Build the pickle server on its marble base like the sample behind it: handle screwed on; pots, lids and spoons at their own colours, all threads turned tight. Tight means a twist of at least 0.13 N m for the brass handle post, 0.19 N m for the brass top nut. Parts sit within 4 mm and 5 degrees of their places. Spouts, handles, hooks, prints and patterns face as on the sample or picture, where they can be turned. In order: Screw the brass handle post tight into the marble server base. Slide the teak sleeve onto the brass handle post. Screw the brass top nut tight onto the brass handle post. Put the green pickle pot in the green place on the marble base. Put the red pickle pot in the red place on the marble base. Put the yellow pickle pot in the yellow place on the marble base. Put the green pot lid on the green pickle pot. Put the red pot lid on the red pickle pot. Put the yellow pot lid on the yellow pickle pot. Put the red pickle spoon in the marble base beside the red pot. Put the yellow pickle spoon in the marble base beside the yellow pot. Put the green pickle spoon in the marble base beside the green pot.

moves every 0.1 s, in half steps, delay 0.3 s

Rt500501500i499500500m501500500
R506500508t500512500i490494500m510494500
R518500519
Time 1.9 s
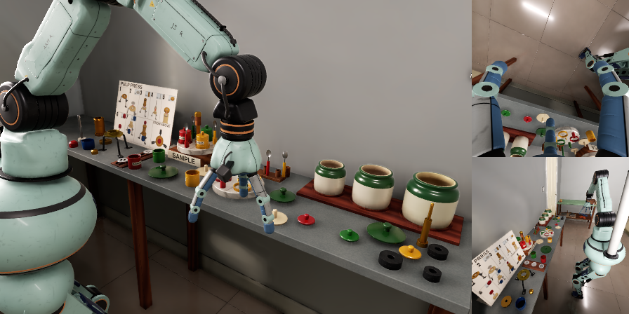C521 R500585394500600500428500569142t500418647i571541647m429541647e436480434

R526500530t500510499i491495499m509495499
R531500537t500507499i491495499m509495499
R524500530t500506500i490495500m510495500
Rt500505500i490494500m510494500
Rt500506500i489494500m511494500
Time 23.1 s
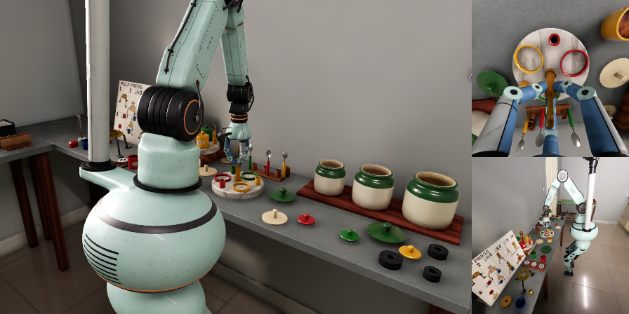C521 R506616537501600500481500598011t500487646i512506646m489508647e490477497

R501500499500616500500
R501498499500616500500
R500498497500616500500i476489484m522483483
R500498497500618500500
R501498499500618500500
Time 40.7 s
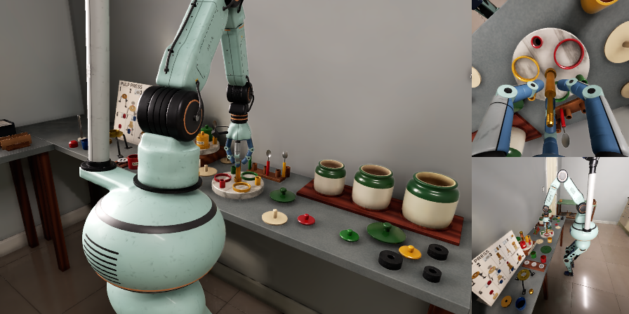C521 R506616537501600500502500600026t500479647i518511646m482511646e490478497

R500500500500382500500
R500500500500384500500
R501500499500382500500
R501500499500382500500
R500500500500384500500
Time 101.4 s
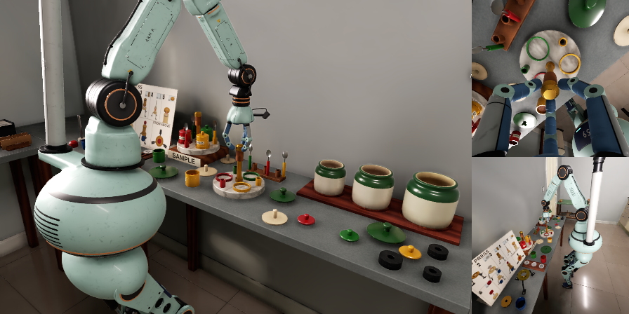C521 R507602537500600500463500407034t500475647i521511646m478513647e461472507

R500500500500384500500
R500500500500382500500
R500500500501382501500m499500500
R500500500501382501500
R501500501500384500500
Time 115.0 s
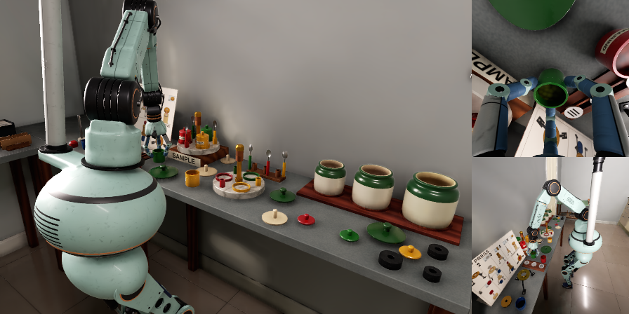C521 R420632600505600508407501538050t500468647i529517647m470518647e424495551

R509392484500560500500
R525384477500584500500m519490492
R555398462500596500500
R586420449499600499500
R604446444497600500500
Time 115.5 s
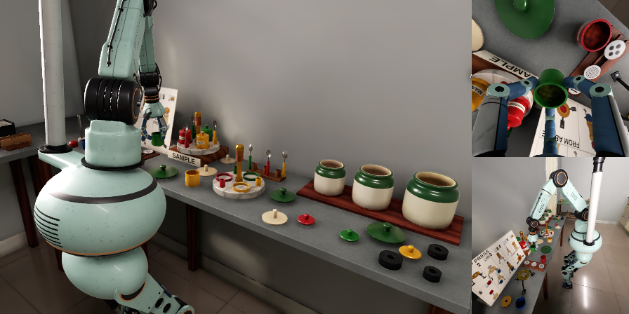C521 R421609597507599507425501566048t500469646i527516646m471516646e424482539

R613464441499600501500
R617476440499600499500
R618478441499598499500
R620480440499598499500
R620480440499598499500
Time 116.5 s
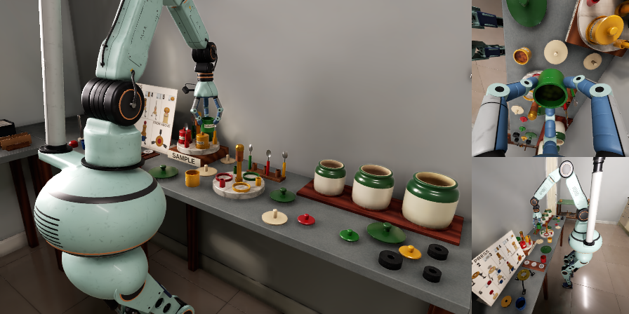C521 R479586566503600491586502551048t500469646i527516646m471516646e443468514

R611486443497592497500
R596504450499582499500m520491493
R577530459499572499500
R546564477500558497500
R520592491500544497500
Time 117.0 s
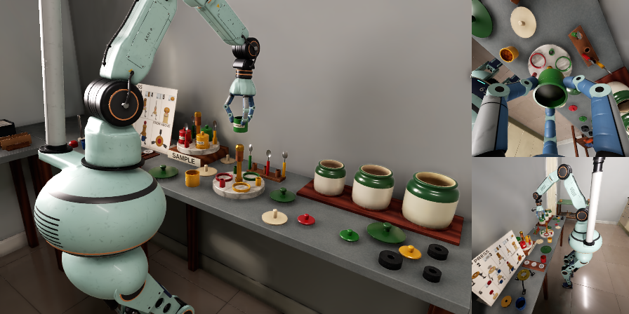C521 R511582551495599491593502464048t500469646i527516646m471516646e456471510

R504604498499524499500
R500606500
R499592501
R497574500501498499500
R499550499
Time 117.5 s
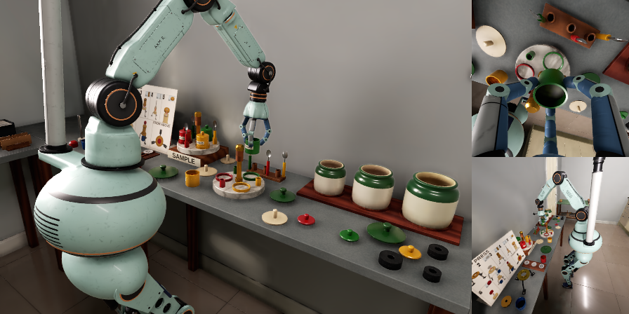C521 R519603546492599493570501429048t500469646i528516646m471517646e470481514

R499534499
R500516500
R500506500
R500500500
R500500500
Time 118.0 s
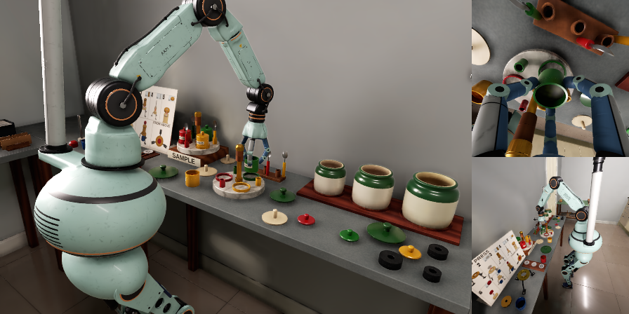C521 R519619546492599494571501430048t500469646i528516646m471517646e478490519

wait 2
R500502500500502500500
R501504501500504500500
R501508501500504500500
R500514500i480491492
R500520500
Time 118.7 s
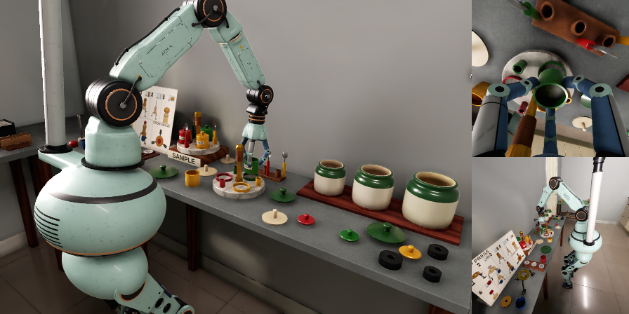C521 R519620546492600494570501429048t500469646i528516646m471517646e478491519

R500524500
R500518500
R500512500
hold
hold
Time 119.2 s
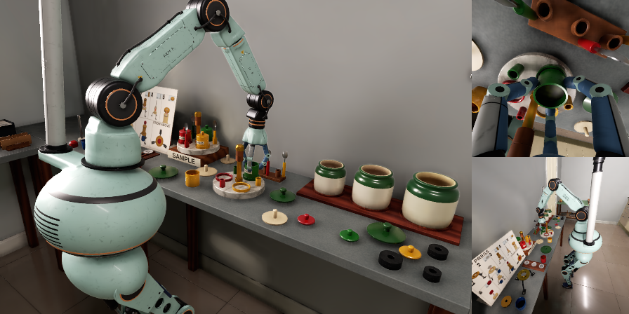C521 R519625546492600494569501428048t500470646i527516646m471517646e480494521

hold
Rt500511496i485492495m515492495
Rt500504499i495497499m505497499
R499498499t500499500i501501500m499501500
R499494499t500497500i502501500m498502500
R500476500t500495500i504502500m496502500
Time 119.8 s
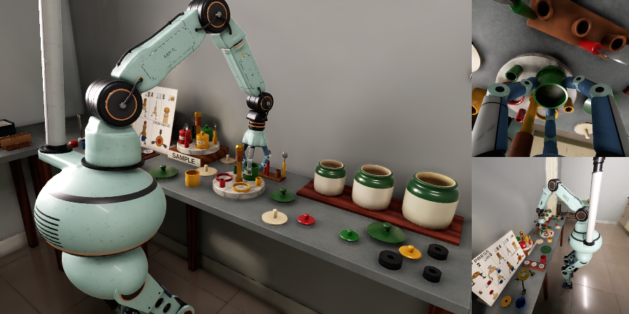C521 R519626546492600494569501428048t500470646i527517646m471517646e480495521

R500454500500498500500t500490500i507504500m493504500
R500422500500488500500t500492500i506503500
R500398500499474499500m498501500
R499388501500460497500
R494390503500452497500
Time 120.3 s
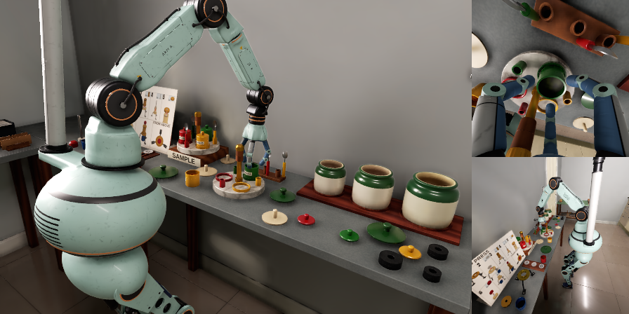C521 R519616546493600494572501431065t500460646i534520647m464521647e476488518

R478410512500452497500
R455440524500454497500
R426478538500450497500
R401506550501444499500
R386522557501438499500
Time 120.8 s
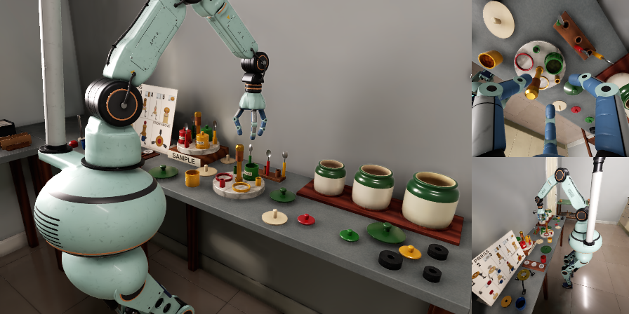C521 R516591548499600493593498462067t500458646i536521647m464521647e464476512

R382528559503436497500
R383530555504436498500
R381532550504436501500
R378534548504434501500
R377532543506434500500
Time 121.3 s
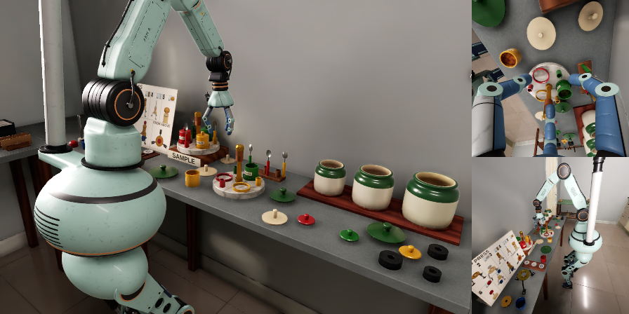C521 R487594562506600495598495518067t500458646i536521647m464521647e450470514

R375532536506436500500
R374532529504436501500
R373532521506436503500
R370532518504434504500
R370534515504436504500
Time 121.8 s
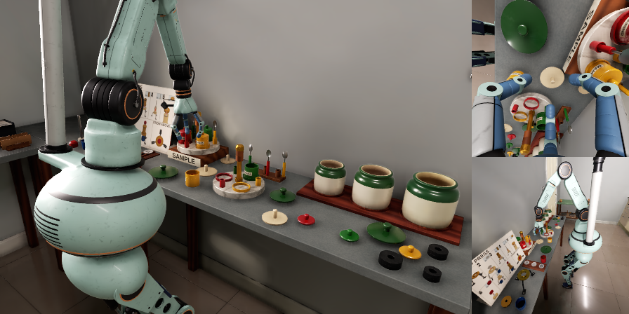C521 R450604574508600504565492576067t500458646i536521647m464521647e436471522

R374534511504436504500
R383534508504440504500
R396534509504448504500
R414532510502458504500
R432530508502466504500
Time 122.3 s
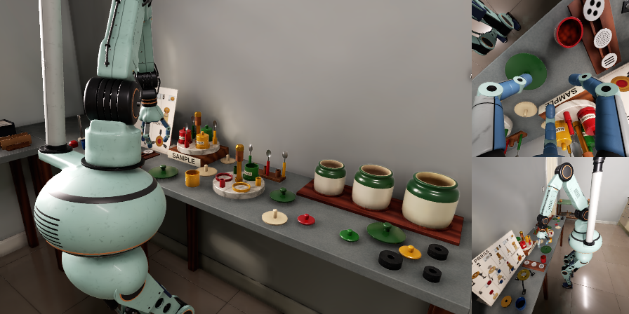C521 R418612578502599510514490598067t500458646i536521647m464521647e426474528

R458528507500480503500
R479524505
R493518502
R500508500
hold
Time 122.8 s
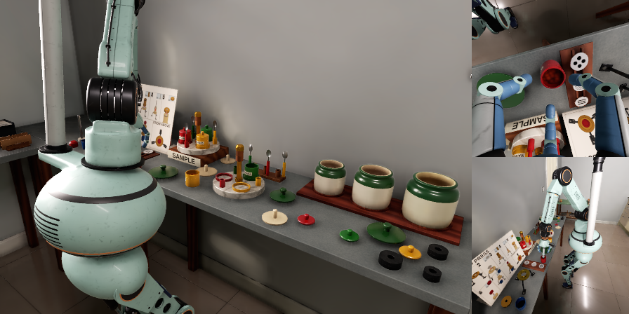C521 R399620580497599511484489598067t500458646i536521647m464521647e416479536

hold
R499516507
R496532513
R496540510
R497542503
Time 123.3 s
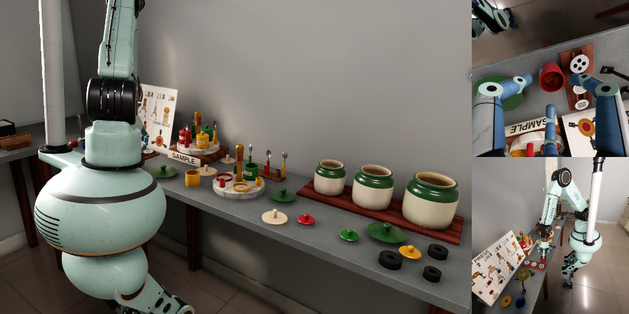C521 R399622580497599511484489598067t500458646i536521647m464521647e415481538

R500534500
R500524500
hold
R500504500
R500500500
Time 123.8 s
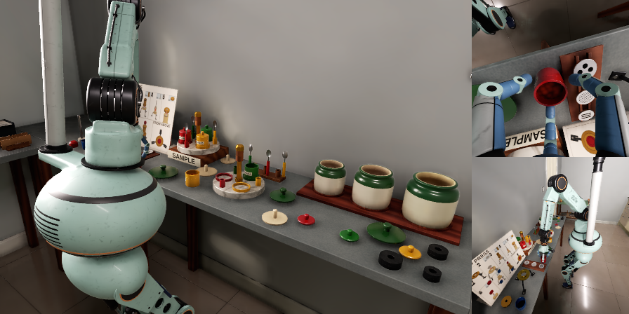C521 R398632582497599511484489598067t500458646i536521647m464521647e413489545

hold
Rt500505500i496497500m504497500
R500502500
Rt500505500i496497500m505497500
Rt500505500i495497500m505497500
Rt500505500i495498500m505497500
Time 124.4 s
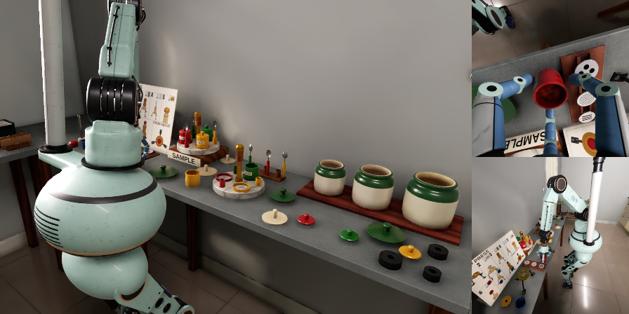C521 R398633582497599511484489598065t500459646i535521647m465520647e413490546

Rt500505500i495498500m505498500
Rt500499500i495497500m501500500
Rt500505498i493496497m507496497
R500498500t500511496i486492494m515491494
R503482497t500517494i481489491m521488491
R504460493501504501500t500516495m520489492
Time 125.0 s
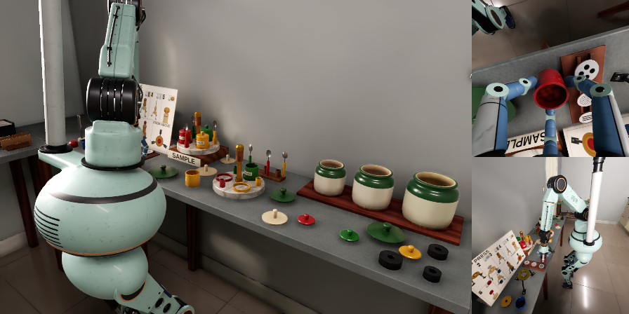C521 R398633582497599511484489598051t500466647i528516647m471517647e413490546

R515440487501516501500i482489493
R532428483500532500500
R564432481499548499500m519489492
R594446479499560499500
R613466480500564500500
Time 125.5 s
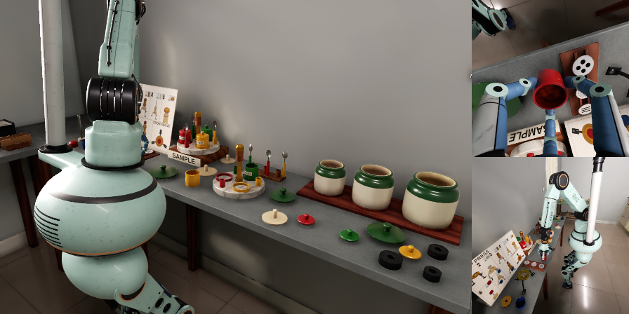C521 R401623580497599512493488599048t500468646i527516646m473516646e417480537

R622484481500564500500
R627496479499566499500
R624500474499566499500
R622500467500566497500
R622500458500566497500
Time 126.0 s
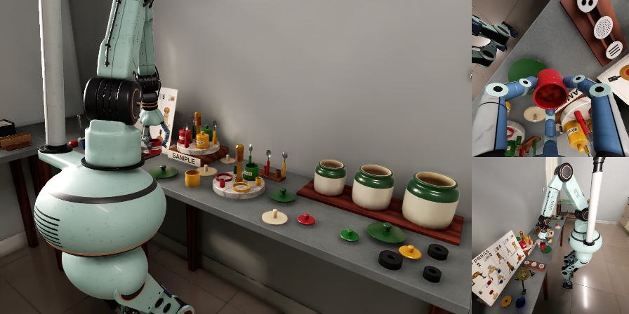C521 R429613574503599511547488587048t500468646i527516646m473516646e431474528

R619502450500568497500
R614502443499566499500
R613502436499566499500
R607500433500564497500
R594500435500554497500m518488492
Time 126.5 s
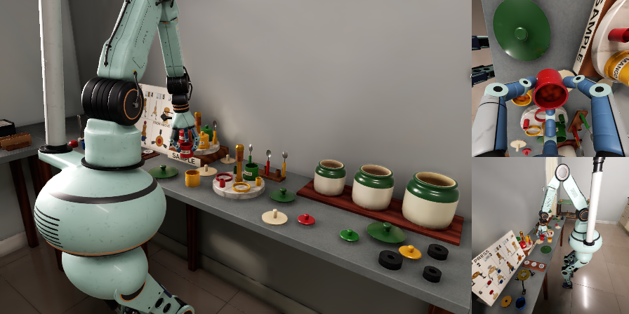C521 R459614565509599507587488548048t500468646i528516646m473516646e442473524

R583502441499540499500
R568510454499522499500
R550516467
R529520481
R513522493500500500500
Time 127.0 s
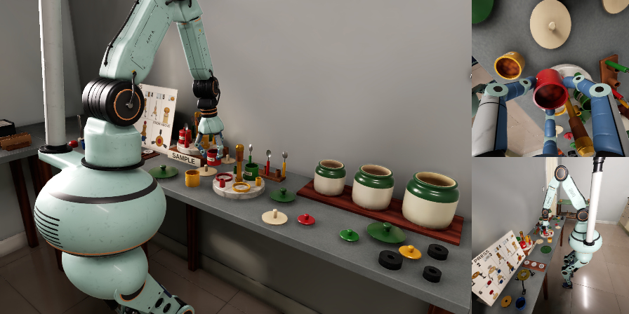C521 R486614547511599501599489498048t500467646i527516646m472515646e454474517

R503516497
R500506500
R500502500
hold
hold
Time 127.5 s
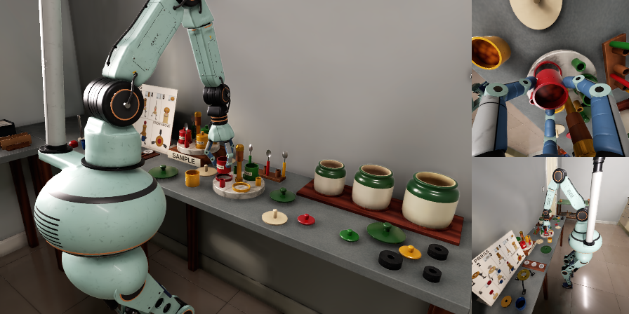C521 R493619543511599501599489495048t500467646i527516646m472515646e461477518

hold
R501500501499500501500
R501504501499500504500
R501508501
R500512500
R500516500
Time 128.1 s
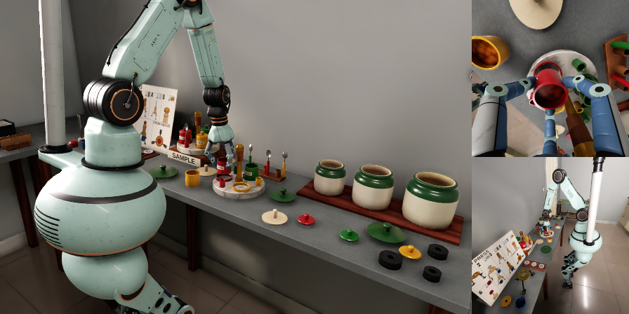C521 R493620543511599500599489495048t500467646i527516646m472515646e462478519

R500516500
R500516500
R499516499
R499514499
R500508500
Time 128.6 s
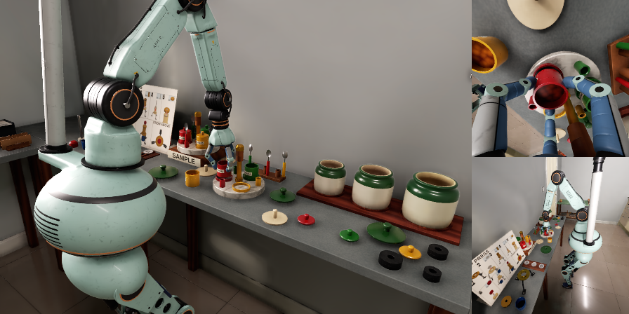C521 R493624543510600500599490495048t500467646i527516646m472515646e464481521

R500504500
hold
hold
R500500500t500508498i491494497m509494497
R500498500t500501500i499500500m501500500
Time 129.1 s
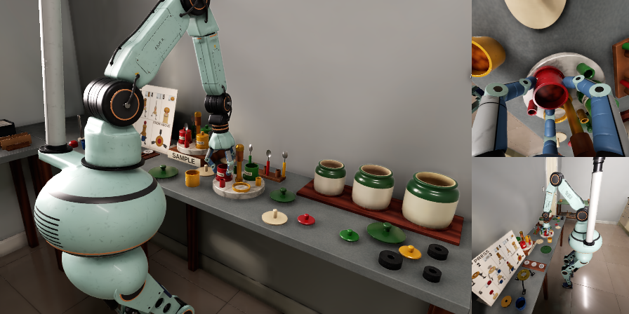C521 R493627543510600500599490495048t500467646i527516646m472515646e465483522

Rt500498500i502501500m498501500
R500494500t500496500i503502500m497502500
R500480500t500492500i507504500m493504500
R500460500i507504500
R500432500t500496500
R500410500t500499500i502501500
R500390500
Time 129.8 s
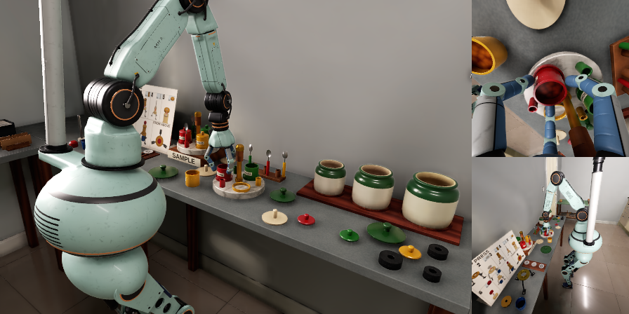C521 R493624543510600500599490495061t500461646i533519647m467519647e464481521

R500386500
R501400501
R500428500
R501462501
R501488501
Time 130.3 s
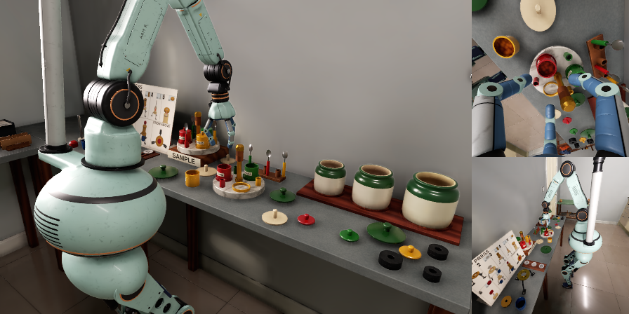C521 R493597543510599501599490495067t500459646i536521646m464520647e450467506

hold
hold
R500500500 B500499500
B499495500
B499489500
B498484500
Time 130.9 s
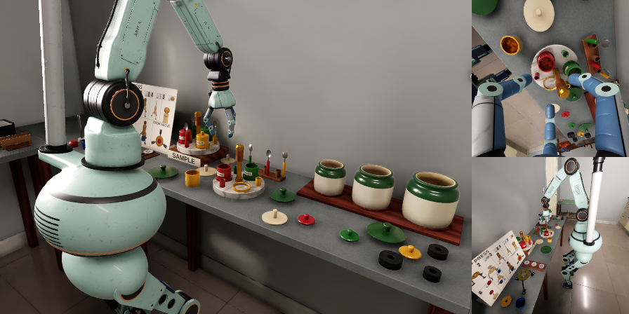C521 R493590543510600500599490495067t500459646i536521646m464520647e445464501

B497479501
B497475501
B497471500
B496468500
B495466501
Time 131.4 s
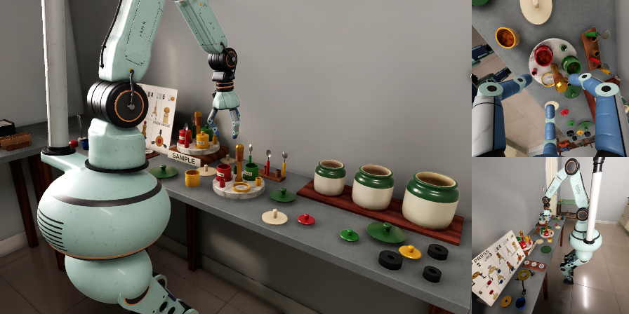C521 R498590538510600500599490495067t500459646i536521646m464520647e449464497

B495465501
B496464501
B496464501
B496466500
B496468500
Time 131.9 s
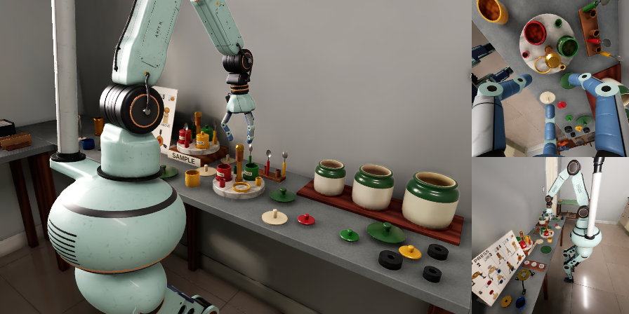C521 R511589526510600500599490495067t500459646i536521646m464520647e462464484

B496471501
B497474501
B497478500
B498484500
B499489500
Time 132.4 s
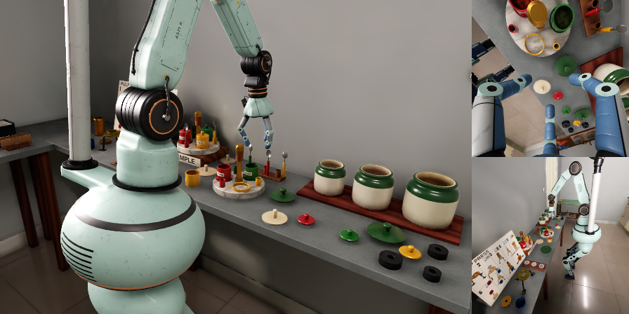C521 R524590513510600501599490496067t500459646i536521646m464520647e475464472

B499494500
hold
hold
hold
hold
